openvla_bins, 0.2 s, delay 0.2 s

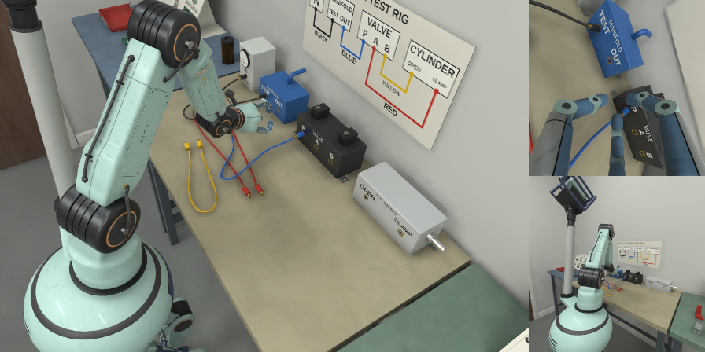R 3 -183 1281, 54 -14 83, 84 -1 -55, 30, tips 0 -23 146, 20 12 146, -19 12 146. Base. Camera 924, 2 -68 -73

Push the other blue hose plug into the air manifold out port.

111 125 135 121 106 109 53 128 128 128 128 128 128 128 128 128 128 128 128
